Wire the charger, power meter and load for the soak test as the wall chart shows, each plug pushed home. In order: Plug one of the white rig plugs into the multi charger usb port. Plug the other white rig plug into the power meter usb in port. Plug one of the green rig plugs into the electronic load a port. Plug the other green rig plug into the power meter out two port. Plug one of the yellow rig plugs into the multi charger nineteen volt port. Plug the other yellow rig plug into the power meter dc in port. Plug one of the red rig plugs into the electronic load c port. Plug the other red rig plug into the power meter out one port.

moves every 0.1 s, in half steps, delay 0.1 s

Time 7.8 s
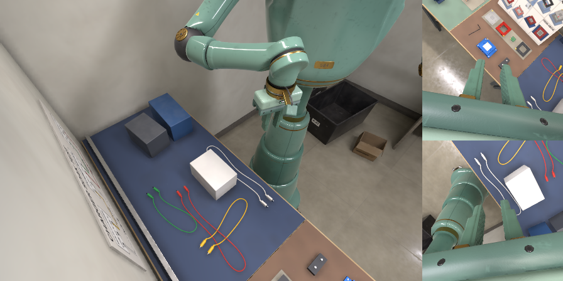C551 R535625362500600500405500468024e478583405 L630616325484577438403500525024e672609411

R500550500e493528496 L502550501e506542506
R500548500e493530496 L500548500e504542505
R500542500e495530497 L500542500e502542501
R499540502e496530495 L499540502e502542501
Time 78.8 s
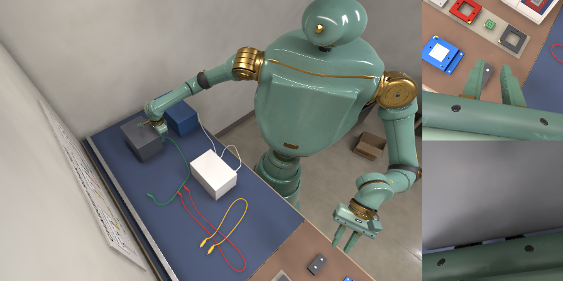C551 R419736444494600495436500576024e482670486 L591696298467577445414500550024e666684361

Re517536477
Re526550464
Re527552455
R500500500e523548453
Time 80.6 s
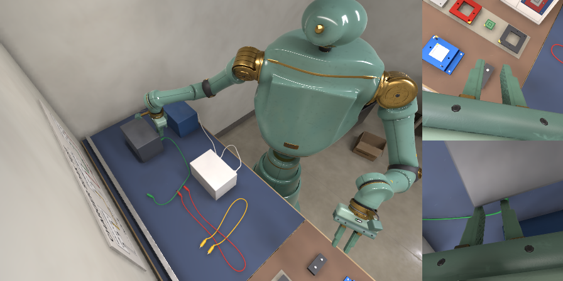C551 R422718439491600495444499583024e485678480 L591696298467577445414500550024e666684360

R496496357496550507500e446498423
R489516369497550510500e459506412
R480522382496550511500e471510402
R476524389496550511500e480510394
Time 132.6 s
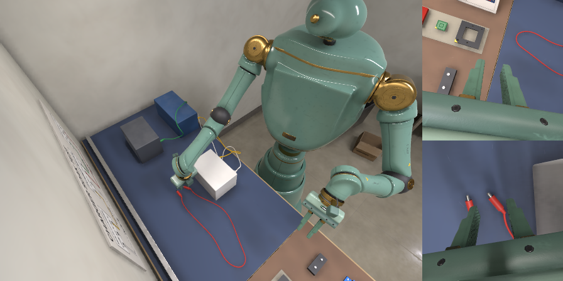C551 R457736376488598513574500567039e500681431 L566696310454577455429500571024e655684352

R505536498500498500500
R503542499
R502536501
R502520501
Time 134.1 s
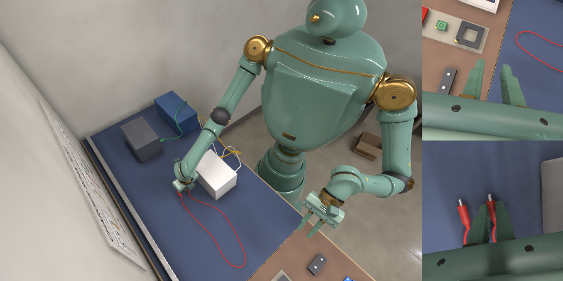C551 R457745375488598513574500568010e500680430 L566696310454577455429500571024e655684352

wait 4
R501500498
hold
hold
hold
R494474494
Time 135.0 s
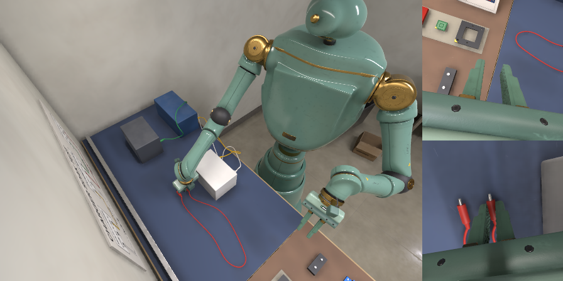C551 R457745375488598514574500568010e500680430 L566696310454577455429500571024e655684352

R485446494502496501500e488492498
R471420516508484507500e486498517
R461406547513472514500e487512536
R453404574516462518500e486520559
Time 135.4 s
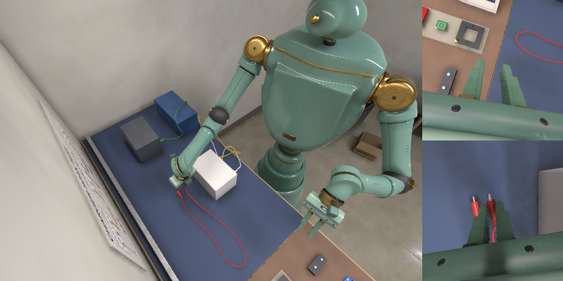C551 R455735375485598514570500571010e498679431 L566696310454577455429499571024e654685351

R449412590516458518500
R447428601512456516500
R446440612509456512500
R448454617506456510500e464496629
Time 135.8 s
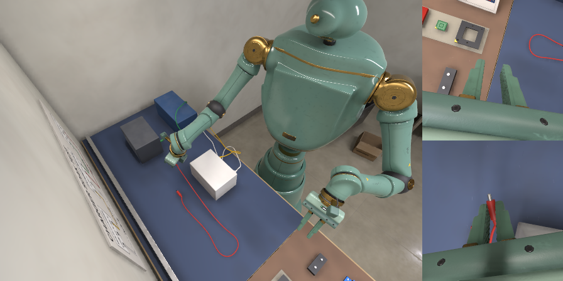C551 R443716396466593515542501591010e495684447 L566696310454577455429499571024e655684351

R448462620504456509500e460478644
R450468621503458506500
R451470619502458505500
R450476616501456503500
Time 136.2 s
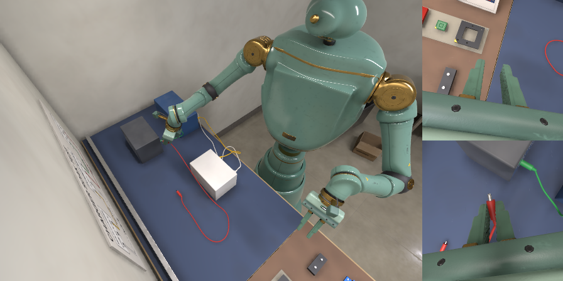C551 R432708421457590505512500599010e488680476 L566696310454577455429499571024e655685351

R449482615502456501500
R447492615500456500500e524456602
R447500615501456498500e533474577
R449514615504456493500e528482554
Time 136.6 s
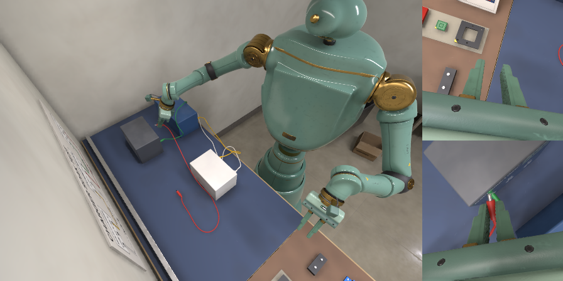C551 R421706445458590491479500598010e489669503 L566696310454577455429499571024e655684351

R451530610506454489500
R460562590511454481500
R475588562515460476500
R482584529514472483500
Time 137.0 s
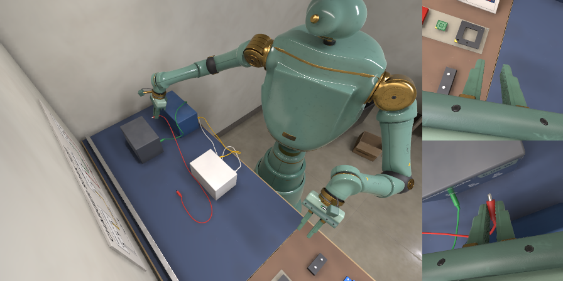C551 R412715466473595484449500586010e492665511 L566696310454577455429499571024e655685351

R484566505507484490500
R490536497505494496500
hold
hold
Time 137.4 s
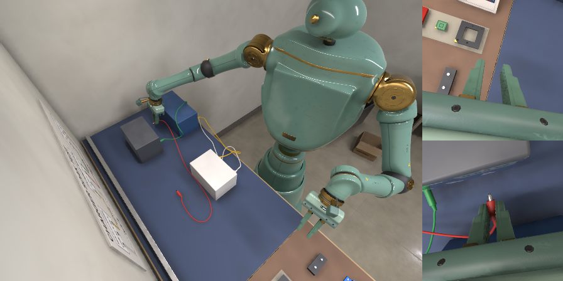C551 R409727468481597486441500580010e486666504 L566696310454577455429500571024e654685351

hold
R489520494502498496500
R480538491505498496500
R479544489504498497500
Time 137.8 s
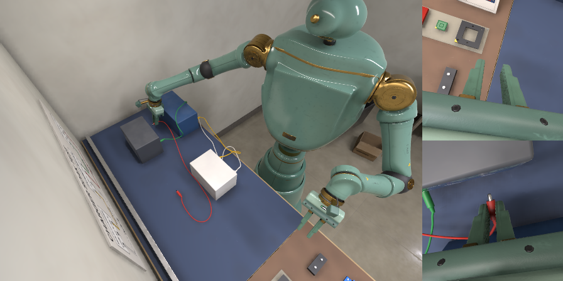C551 R408730467483598487440500580010e485666502 L566696310454577455429500571024e654685351

R484540487
R493524492
hold
hold
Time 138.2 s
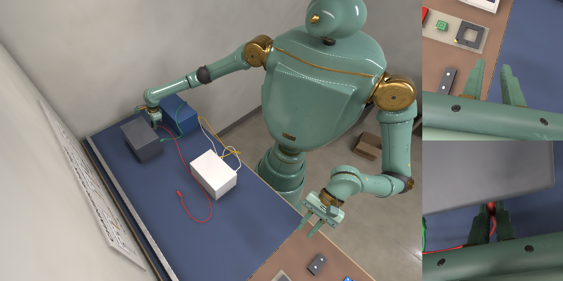C551 R405736465483598488439500580010e482668493 L566696310454577455429500571024e654685351

R500500500
hold
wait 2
R498498499
R495498497
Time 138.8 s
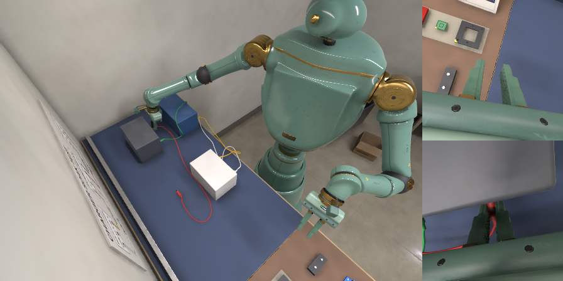C551 R405737465483598488439499580010e482668493 L566696310454577455429500571024e654685351

R493498496
R491498495
R491500495
R492500493
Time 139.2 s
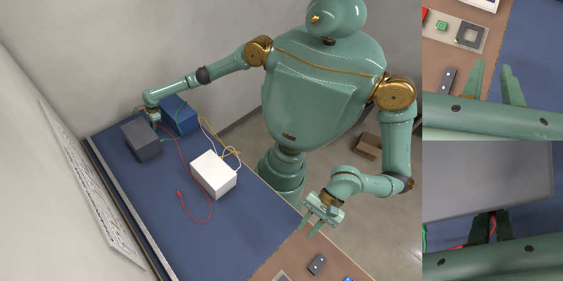C551 R404736465483598488439500579010e481668491 L566696310454577455429500571024e654685351

R491500495
R489500494
R488500493
R486500492
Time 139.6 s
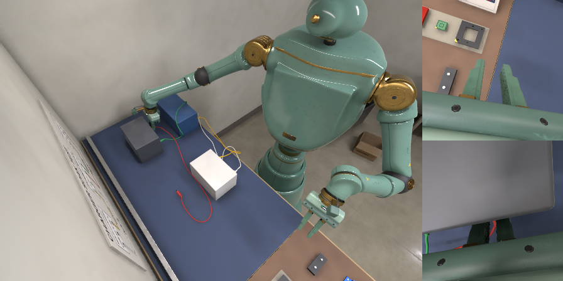C551 R403736464484598488439500579010e480667489 L566696310454577455429499571024e654685351

R488500493
hold
hold
R498500499
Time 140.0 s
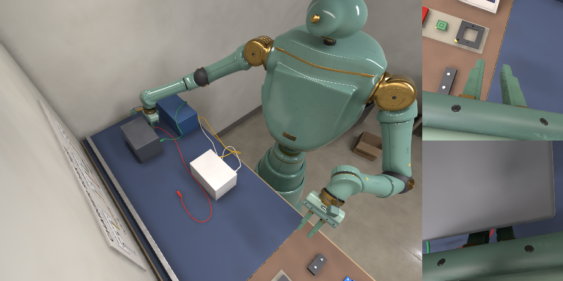C551 R402736463484598488439500579010e479667487 L566696310454577455429499571024e654685351

R502500501
R504500502
hold
hold
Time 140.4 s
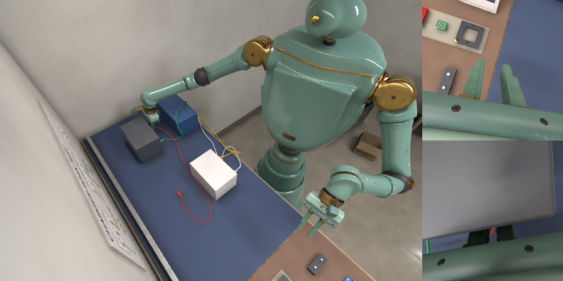C551 R402736463483598488439499579010e479667489 L566696310454577455429500571024e654685351

hold
hold
R502500501501500498521
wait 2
R502498501
